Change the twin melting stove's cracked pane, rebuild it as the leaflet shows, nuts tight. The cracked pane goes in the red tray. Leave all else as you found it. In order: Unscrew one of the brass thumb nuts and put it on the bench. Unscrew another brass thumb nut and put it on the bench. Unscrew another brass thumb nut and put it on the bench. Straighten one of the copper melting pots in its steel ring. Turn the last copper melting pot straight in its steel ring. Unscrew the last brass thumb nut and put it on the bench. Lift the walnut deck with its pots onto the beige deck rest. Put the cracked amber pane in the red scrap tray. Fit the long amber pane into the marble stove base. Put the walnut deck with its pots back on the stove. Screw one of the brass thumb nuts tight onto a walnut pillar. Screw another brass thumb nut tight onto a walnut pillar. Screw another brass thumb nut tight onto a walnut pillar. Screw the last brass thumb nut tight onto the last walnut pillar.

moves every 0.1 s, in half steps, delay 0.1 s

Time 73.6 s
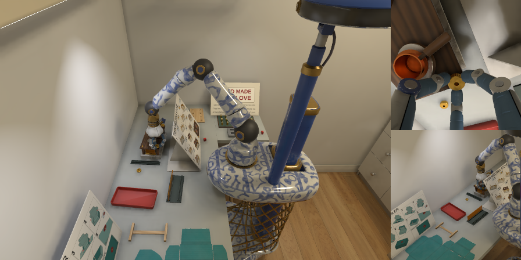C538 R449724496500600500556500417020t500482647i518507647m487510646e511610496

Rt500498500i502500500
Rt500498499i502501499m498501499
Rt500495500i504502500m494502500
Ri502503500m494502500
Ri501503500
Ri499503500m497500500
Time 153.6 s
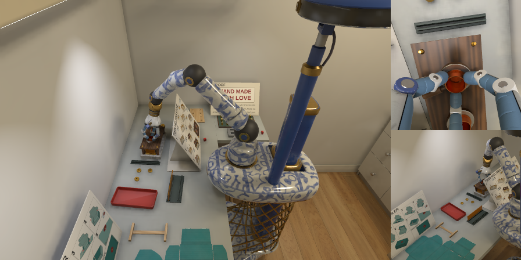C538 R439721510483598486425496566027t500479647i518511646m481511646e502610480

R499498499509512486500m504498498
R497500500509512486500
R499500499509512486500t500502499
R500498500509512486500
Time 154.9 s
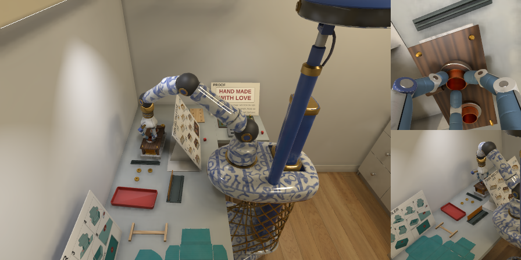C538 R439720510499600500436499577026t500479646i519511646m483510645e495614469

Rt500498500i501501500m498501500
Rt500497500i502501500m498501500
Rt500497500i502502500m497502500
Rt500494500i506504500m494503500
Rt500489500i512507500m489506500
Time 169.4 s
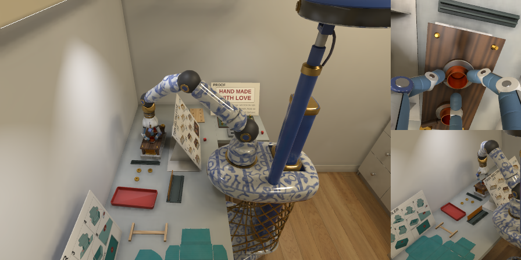C538 R441721512499600500407499536037t500473646i523514647m477513646e497613473

R501500501i498498499
hold
hold
R497500497i498498499
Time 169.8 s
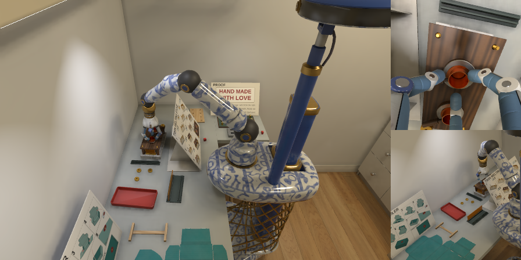C538 R441721512499600500407499536038t500473646i523515647m477513646e497613473

R495502494
R493502493i498498498
R493502493i500499499
R496504496i501500500
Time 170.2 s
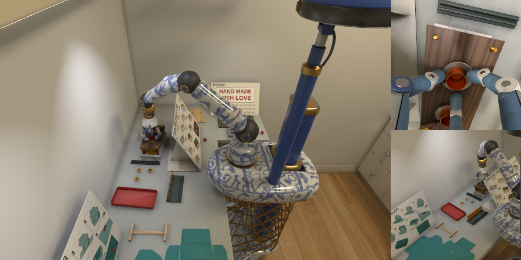C538 R440722511499600500407500536036t500473646i522513646m477513646e496614473

R499506499
R500506500
hold
hold
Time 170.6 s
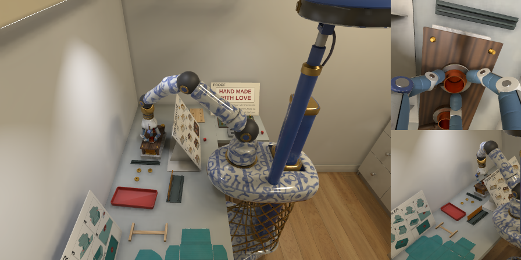C538 R439723510499600500407499536036t500473646i522513646m477513646e496614473

R500498500
Rt500502500i498499500m502499500
R500498500t500505500i496498500m504498500
hold
Rt500503499i496498499m504498499
Rt500510496i487492494m513492494
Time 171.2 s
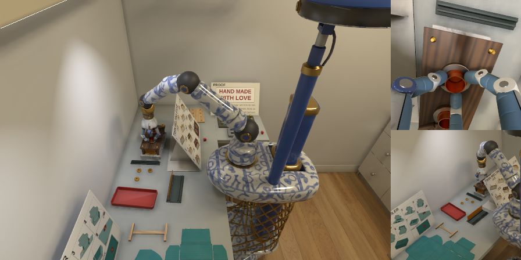C538 R440722510499600500407500536029t500477647i519511646m480512646e496614473

Ri488493494
R500498500500502500500t500507497i491495496m509494496
R500498500500512500500m509495496
R500500500500522500500
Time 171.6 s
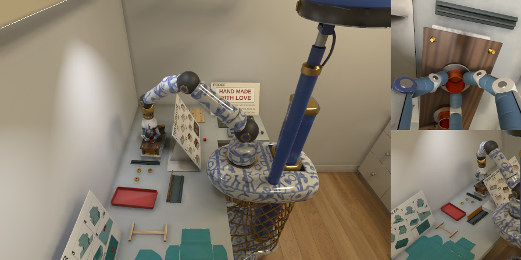C538 R439722510499600500408500538025t500479646i517510646m482510646e496614473

R500500500501528499500
R500500500501530499500i491494496m510495496
R501500499500526500500t500508497i490494495m511494495
R501498501500520500500t500509496i489493494m513494494
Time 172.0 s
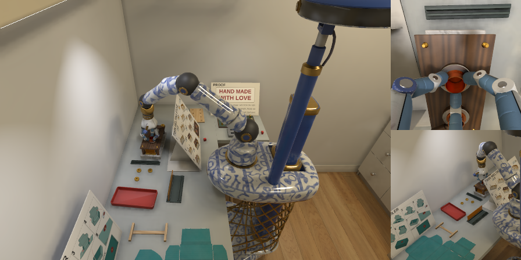C538 R439722510500600500418500557025t500479646i517510646m482510646e495615471

hold
R500500500500504500500t500507498i491494496m510495496
Rt500502500i497498499m503498499
Rt500499500i501500500m499500500
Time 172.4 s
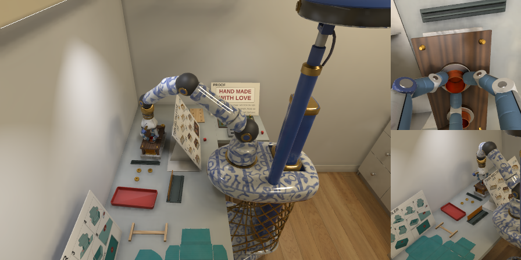C538 R440722510500600500422500563025t500479646i517510646m482511646e495615470

Rt500499500i501501500
Rt500498500i502501500m498501500
Rt500498500i502501500m498501500
Rt500494500i506503500m495503500
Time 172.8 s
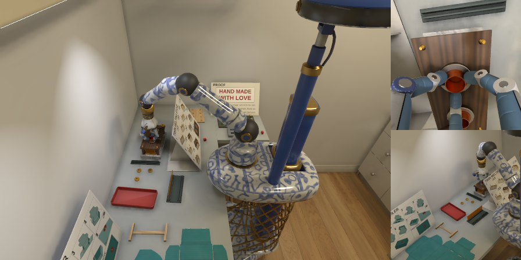C538 R440722510500600500422500563030t500477646i519511646m480511646e495615470

Rt500491500i509505500m492505500
Rt500492500m492505500
Rt500495500i506503500
Rt500497500
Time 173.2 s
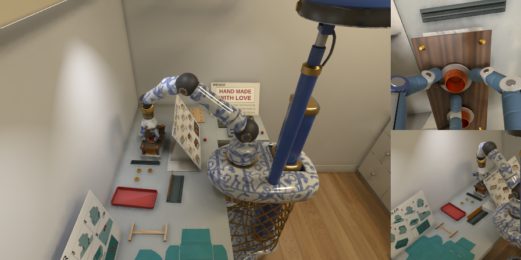C538 R440722511500600500422500562047t500468646i527516646m472516646e495615470

hold
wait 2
R500482500
R500466503500498500500
R500462518500496500500
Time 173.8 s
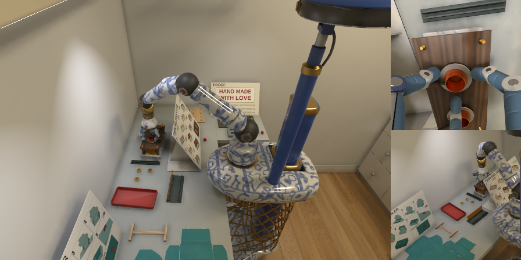C538 R440721510500600500422500562052t500466646i529516646m471517646e495614470

R502464538500494500500
R504474555500492500500
R505484565500490500500
R503490567500490500500
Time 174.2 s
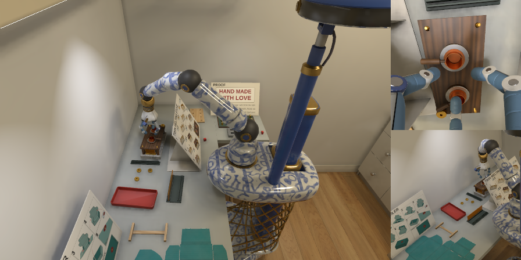C538 R440713518500600500419499559052t500466646i529516646m471517646e497613474

R502490562500490500500
R503492546500492500500
R502496530
R502498514
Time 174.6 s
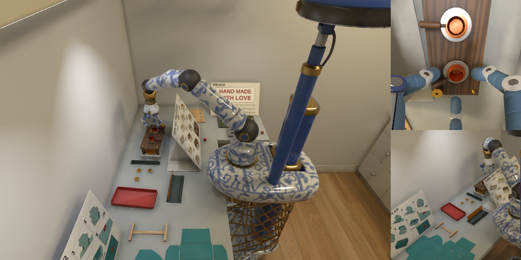C538 R441711531500600500415500553052t500466646i529516646m471517646e497616482

hold
hold
hold
R500518500
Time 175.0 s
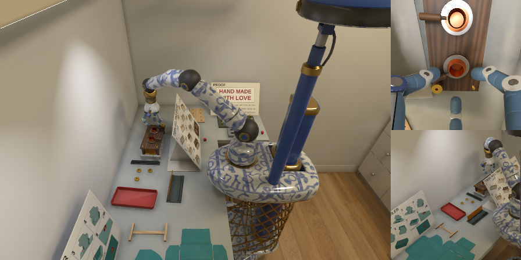C538 R441711533500600500415500553052t500466646i529516646m471517646e497617483

R500536500
R500540500
R499534499
R499528499
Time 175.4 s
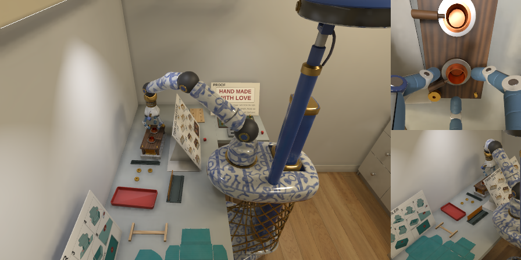C538 R441718533500600500415500553052t500466646i529516646m471517646e496619484

R500522500
R501514499
hold
hold
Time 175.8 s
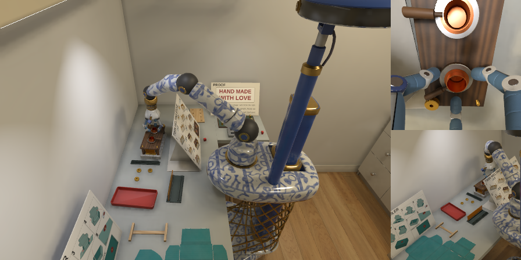C538 R441722533500600500415500553052t500466646i529516646m471517646e495622485

hold
Rt500505500i496498500m504498500
Rt500511500i491495500m509495500
Rt500511500i491495500m510494500
Rt500503499i496498499m504498499
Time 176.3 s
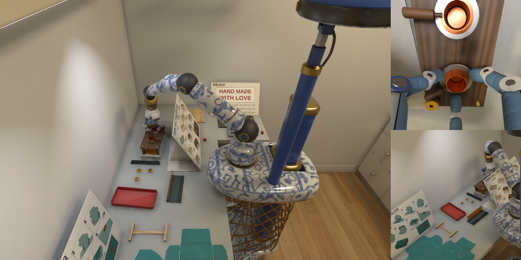C538 R441722533500600500415500553040t500473646i524514646m475514646e495622484

Rt500513495i483490492m517490492
Rt500502501i497499501m502498501
Rt500509497i490494496m511494496
Rt500519491i477487487m523487486
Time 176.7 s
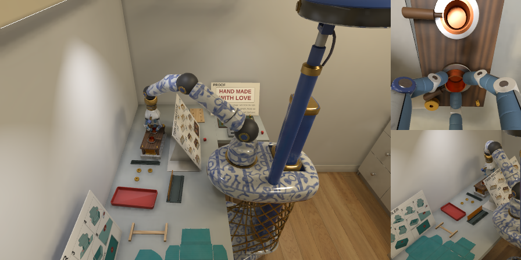C538 R441722533500600500415500553027t500478646i518510645m482511646e495622484

R500502500500506500500t500524486i471483479m530483478
R500500500500518500500t500519490i476487484m524486484
R500500500500526500500t500516492i480489487m520488487
R500500500500530500500t500514493i481490489m519489489
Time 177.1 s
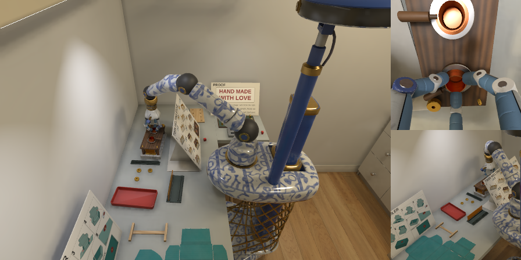C538 R441722533500600500420500560023t500480645i517510645m483510645e494622484

R501500501500532500500i482490490m518489490
R501500501500532500500t500513494i483490490m517490490
R500500500500532500500i483491490
R500500500500532500500
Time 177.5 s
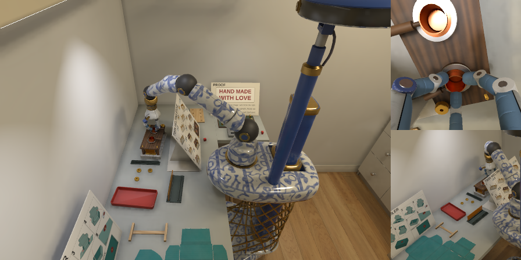C538 R441722533500600500437500577024t500480645i517509645m483510645e494622483

R500500500500530500500i483491491
R500500500500524500500e494506490
R500500500500514500500t500513494m516490491
hold
